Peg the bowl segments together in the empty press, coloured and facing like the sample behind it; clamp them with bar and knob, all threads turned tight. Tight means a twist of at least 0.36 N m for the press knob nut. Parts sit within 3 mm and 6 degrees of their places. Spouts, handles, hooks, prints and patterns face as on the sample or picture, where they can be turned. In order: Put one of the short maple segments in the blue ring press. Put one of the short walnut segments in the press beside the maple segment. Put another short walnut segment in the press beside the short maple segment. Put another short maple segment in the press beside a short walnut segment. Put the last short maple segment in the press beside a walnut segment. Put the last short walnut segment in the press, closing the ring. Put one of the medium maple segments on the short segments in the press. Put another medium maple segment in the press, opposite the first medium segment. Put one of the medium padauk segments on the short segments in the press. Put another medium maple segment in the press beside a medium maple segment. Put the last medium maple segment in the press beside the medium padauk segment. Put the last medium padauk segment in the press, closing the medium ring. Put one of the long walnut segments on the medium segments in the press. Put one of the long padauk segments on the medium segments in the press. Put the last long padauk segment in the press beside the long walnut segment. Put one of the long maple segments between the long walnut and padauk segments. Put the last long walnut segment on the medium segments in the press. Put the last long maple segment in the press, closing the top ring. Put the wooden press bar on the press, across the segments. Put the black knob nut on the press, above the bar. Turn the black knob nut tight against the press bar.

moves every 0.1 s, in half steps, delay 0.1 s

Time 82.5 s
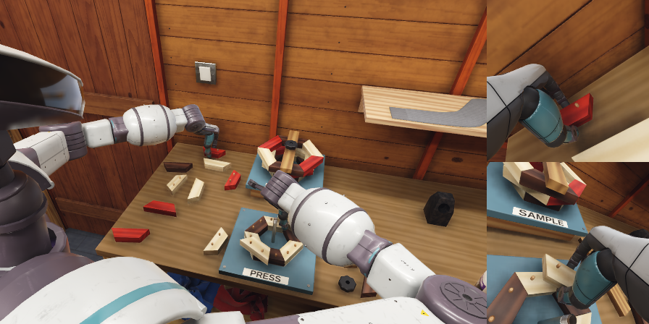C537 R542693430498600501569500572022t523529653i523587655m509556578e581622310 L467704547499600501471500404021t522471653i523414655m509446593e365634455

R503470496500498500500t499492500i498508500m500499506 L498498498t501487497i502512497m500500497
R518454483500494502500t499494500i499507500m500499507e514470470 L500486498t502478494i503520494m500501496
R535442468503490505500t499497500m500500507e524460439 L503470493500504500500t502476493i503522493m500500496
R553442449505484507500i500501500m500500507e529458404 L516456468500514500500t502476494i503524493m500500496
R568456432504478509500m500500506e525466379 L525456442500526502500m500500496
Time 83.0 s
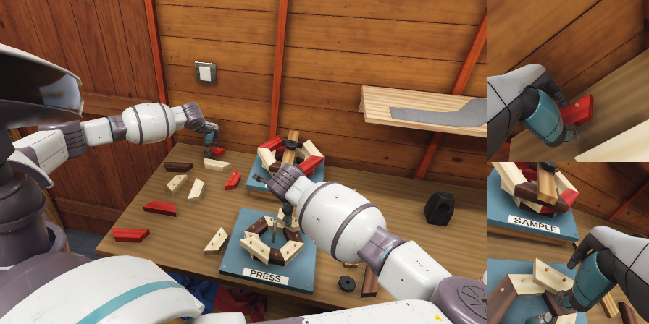C537 R546683427497600502566500575032t522522653i522594655m509555585e584616303 L467700547500600501470501405018t522469653i523416654m509446589e364632455

R575460427506476509500m500499505e519468367 L532458429500534500500m500500496
R577466427506476511500e513466368 L535466423500538500500m500500496
R577470427506476511500 L535478421498540500500
R579470430506476511500 L537480424498540500500m500500496
R579470428506476513500 L537478424498538500500e488486500
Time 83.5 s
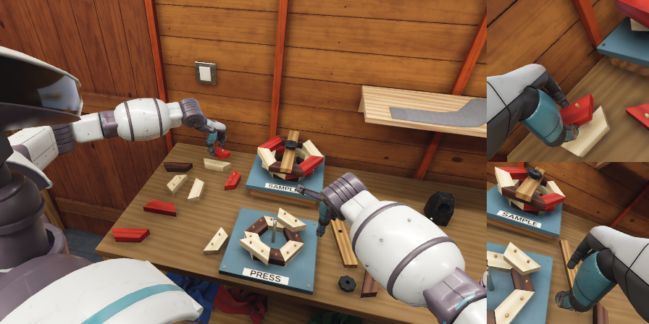C537 R565673407489599506549500587032t522521653i522594655m509554592e588607270 L475691528499600502442501418018t521469653i523416654m509446583e357628455

R577472427504476513500 L537480424498538500500e491486502
R574474431504476511500 L537480424498540500500m500499498e496490501
R567482439502478511500 L535484421498540502500e502496502
R551486457502486509500 L537480424498538500500e504494503
R532500472501490506500 L537486424496538499500
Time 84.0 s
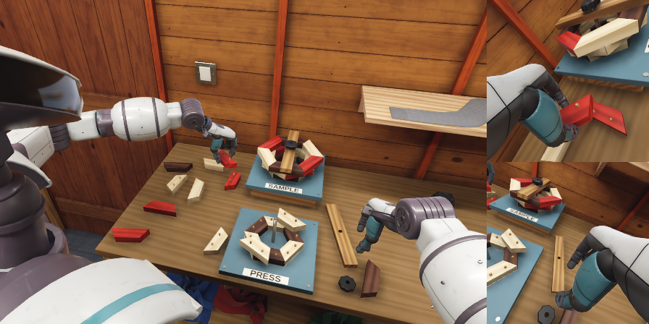C537 R584665389478597507528500596032t522521653i522594655m509554592e585602246 L485685507499600502417501444018t521469653i523416654m509445579e355626455

R515502487 L537482424498540500500
L537480422498540500500
L537482422498538500500
L537482424498538500500
L539482424498540502500
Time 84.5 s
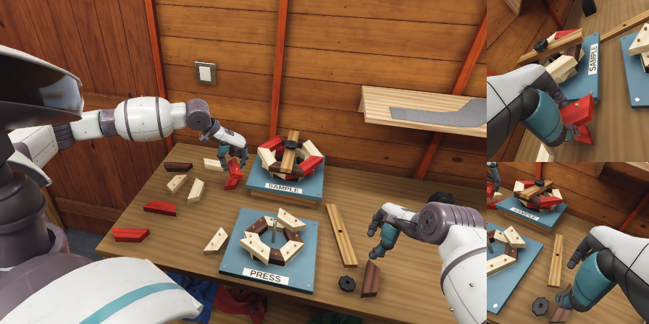C537 R588665385475597507524500597032t522521653i522594655m509554592e584602243 L495680486500600501403500477018t521469653i523416654m509445579e358626456

L539482422498540502500e535496509
L537482422498538500500
L537480424498538500500
L535484423498538502500
L537482422500538500500
